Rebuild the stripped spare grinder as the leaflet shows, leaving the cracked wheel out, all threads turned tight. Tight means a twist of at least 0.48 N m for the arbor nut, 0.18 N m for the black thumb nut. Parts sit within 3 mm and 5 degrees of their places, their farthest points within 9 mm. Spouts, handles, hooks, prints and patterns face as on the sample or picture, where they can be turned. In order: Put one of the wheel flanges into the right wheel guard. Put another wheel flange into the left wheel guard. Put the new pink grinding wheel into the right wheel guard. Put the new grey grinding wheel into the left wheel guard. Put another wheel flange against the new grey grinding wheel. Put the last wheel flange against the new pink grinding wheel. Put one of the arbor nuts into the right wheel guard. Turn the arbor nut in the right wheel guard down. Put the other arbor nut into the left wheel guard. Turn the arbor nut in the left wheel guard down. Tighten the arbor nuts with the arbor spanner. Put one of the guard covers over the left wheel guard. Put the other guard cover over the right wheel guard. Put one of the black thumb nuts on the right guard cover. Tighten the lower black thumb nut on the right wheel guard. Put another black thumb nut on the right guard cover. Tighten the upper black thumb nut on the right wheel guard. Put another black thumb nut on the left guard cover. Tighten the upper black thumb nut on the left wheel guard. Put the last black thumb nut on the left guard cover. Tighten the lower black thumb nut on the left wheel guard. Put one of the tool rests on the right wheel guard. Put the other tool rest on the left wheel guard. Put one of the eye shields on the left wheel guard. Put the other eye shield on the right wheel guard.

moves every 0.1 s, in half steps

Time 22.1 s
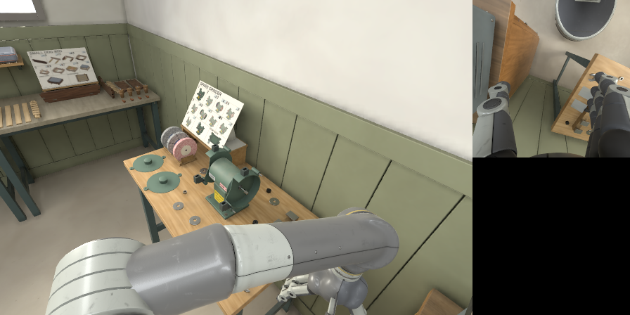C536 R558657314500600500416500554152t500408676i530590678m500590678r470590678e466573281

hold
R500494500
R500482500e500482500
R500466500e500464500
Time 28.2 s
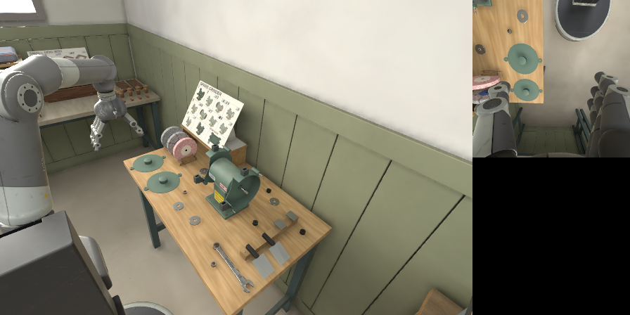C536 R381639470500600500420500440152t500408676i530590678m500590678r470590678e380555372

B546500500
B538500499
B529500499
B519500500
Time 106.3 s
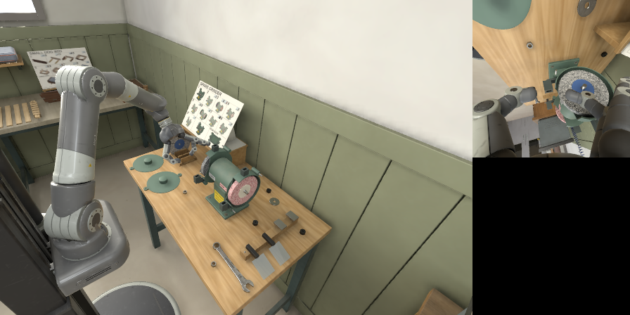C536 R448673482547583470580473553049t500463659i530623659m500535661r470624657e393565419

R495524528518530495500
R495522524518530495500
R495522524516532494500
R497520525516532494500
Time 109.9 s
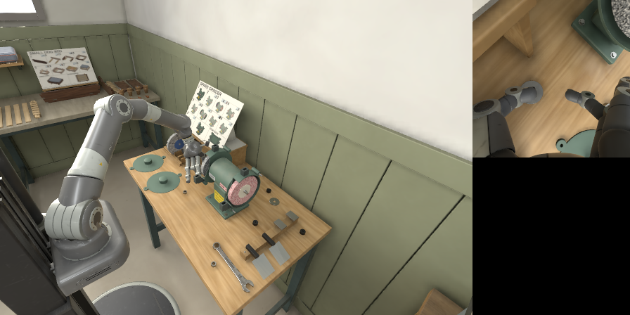C536 R465712509539589476476484404049t500463659i530623659m500535661r470624657e393600453

R500498500
hold
hold
hold
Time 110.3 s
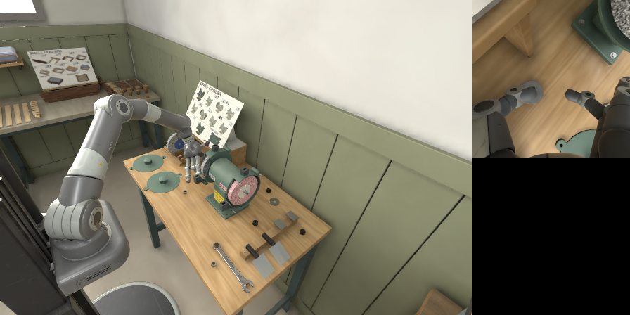C536 R465712509539589476476484404049t500463659i530623659m500535661r470624657e393600453

R498514499
R498528499
R498532499
R498528499
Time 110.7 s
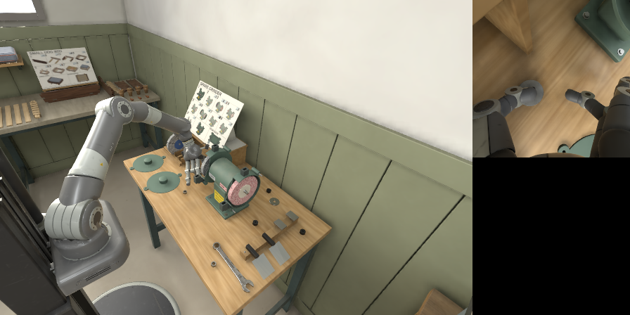C536 R464717509539589475476484404049t500463659i530623659m500535661r470624657e393603455

R500516500
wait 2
Rt500498502
R497504498
R493504495
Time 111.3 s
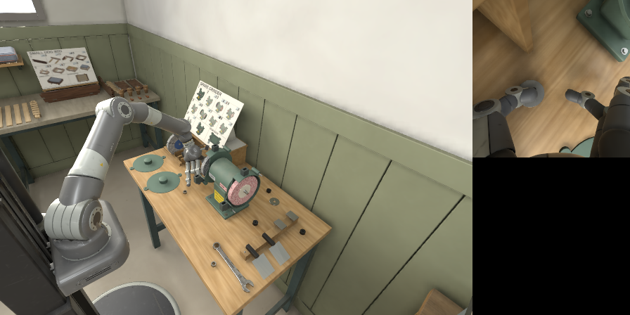C536 R465718509540589476476485404048t500464658i530623659m500535661r470624657e393603455

R486504492
R475504490t500498502
R469504488
R465504487t500498502
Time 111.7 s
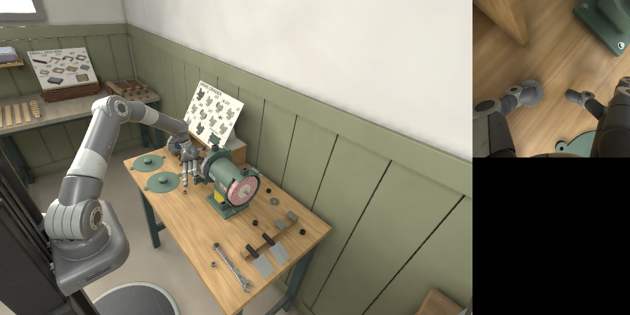C536 R461718507540589476476485404049t500463659i530623659m500535661r470624657e390601454

R463504486t500498502
R463506486e468496497
R463506486e458502500
R466506486e461502500
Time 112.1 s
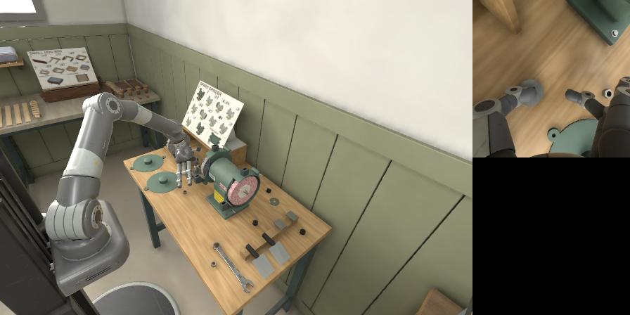C536 R453718505540589477476485404049t500462659i530623659m500535661r470624657e383599453

R474506489e471502499
R484506491
R493506495
Rt500499502
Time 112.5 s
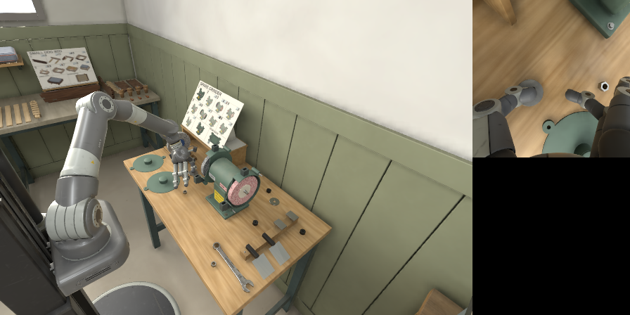C536 R449718503540589477476485404049t500462659i530623659m500535661r470624657e379599452

hold
R500504497
R500494497
R501482498500500503500
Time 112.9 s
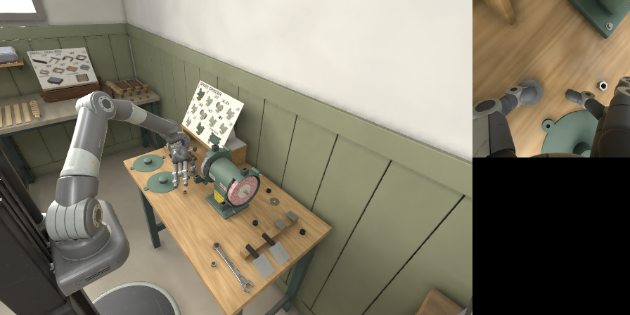C536 R449717503539589476476485404050t500462661i530623659m500535661r470624657e379598452

R504472505505496511500t500499500
R508470513509494521500t500501499
R511480520513492526500t500501498
R509488526516490529500
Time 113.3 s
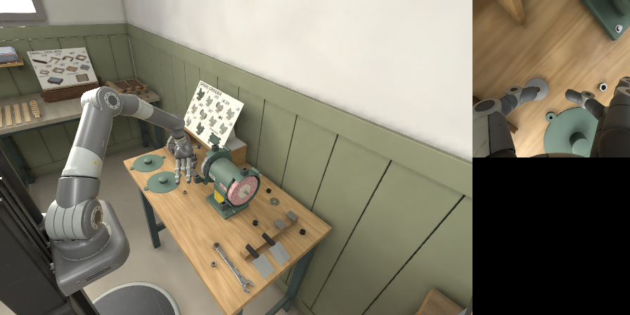C536 R450712507526595485483489402049t500463660i530623659m500535661r470624657e387592448

R505492528516492529500
R503494527518492527500
R502506521515494523500
R504514512512496518500
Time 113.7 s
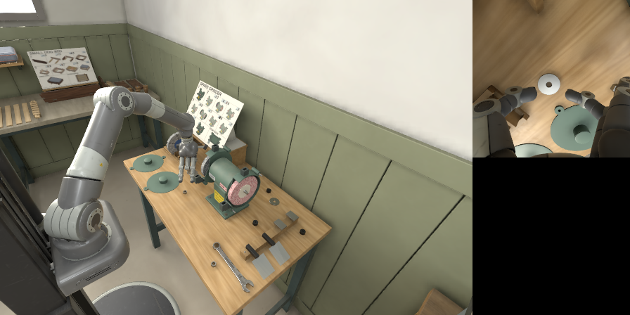C536 R451712512508600497490498401049t500463659i530623659m500535661r470624657e400589445

R503512507506498512500
hold
R498500499502500501500
hold
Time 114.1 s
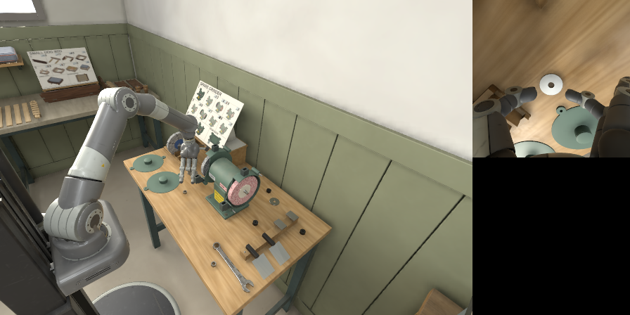C536 R451713513505600499491500400049t500463659i530623659m500535661r470624657e404589444

hold
hold
R500512500
R500524497
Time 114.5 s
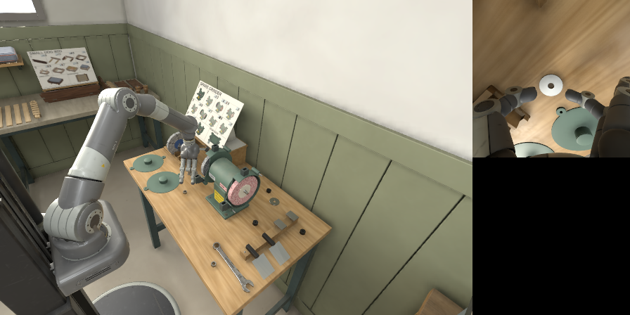C536 R451715513505600499490500400049t500463659i530623659m500535661r470624657e404589444

R501528498
R500526500
R500522500
R500518500
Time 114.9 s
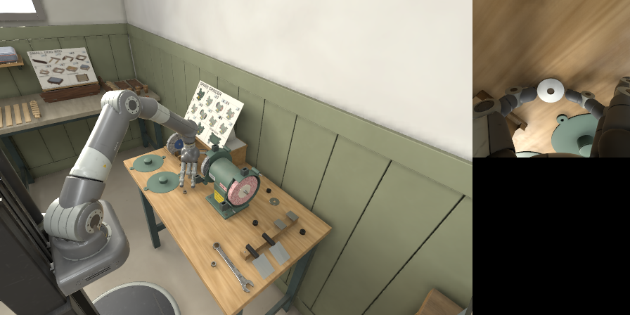C536 R451720513505600499490500400049t500463659i530623659m500535661r470624657e405592446

hold
hold
Rt500503499i500502498m500495499
Rt500504499
hold
